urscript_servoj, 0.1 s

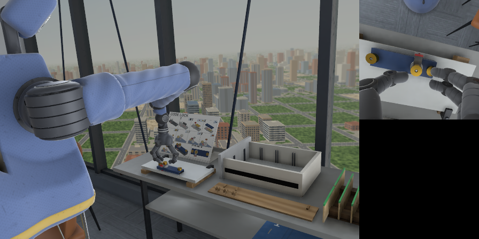R joints 94 -9 -115 70 -67 13 63, 774 258 75, -1 1 -100, -30 95 1, 45, tips 0 -34 159, 15 34 160, -15 34 160. Torso joints 742. Base. Camera -164 -959 684, 64 73 -23, 74 -67 -8
servoj([1.6438, -0.1555, -2.0116, 1.2297, -1.1615, 0.2245, 1.1042])
rq_move(179)
set_thumb([0.000, -0.034, 0.159])
set_index([0.015, 0.034, 0.160])
set_middle([-0.015, 0.034, 0.160])
set_torso([0.742])
set_base([0.000, 0.000, 0.0000])

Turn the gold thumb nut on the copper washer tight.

servoj([1.6397, -0.1811, -2.0064, 1.2120, -1.1679, 0.2213, 1.1125])
rq_move(178)
set_thumb([0.000, -0.035, 0.158])
set_base([0.000, 0.000, -0.0011])
